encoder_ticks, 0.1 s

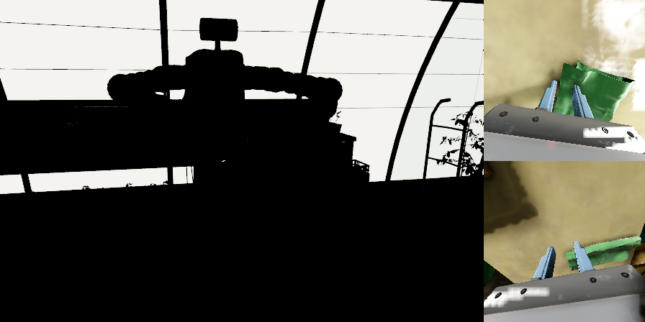R joints 85 29 -101 73 98 -67 -45, 945 -110 928, 1 21 -98, -100 4 0, 36. L joints 86 24 -114 71 96 -62 -134, 923 122 816, 0 -5 -100, 0 -100 5, 30. Torso joints 755. Base. Camera 2051 -315 1282, -95 22 -23, 22 97 1
3020,2376,904,2883,3166,1280,1533,36,3021,2325,750,2859,3141,1345,524,30,755,0,0,2048

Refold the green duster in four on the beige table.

3021,2375,903,2882,3166,1281,1533,36,3018,2324,751,2856,3140,1346,522,30,755,0,0,2048
